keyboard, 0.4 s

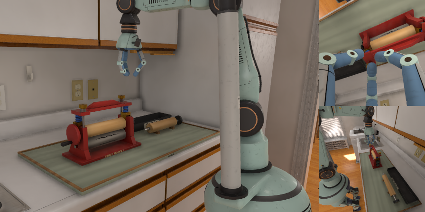R -114 99 1055, 1 100 -1, -100 1 7, 20, tips 0 -25 143, 12 7 142, -12 7 142. Base. Camera 426, 1 21 98, 100 -4 0

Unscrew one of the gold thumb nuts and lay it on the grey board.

> a12 f17 w25 e11 z21 thumb 0 -2 1 index 7 4 2 middle -7 4 2
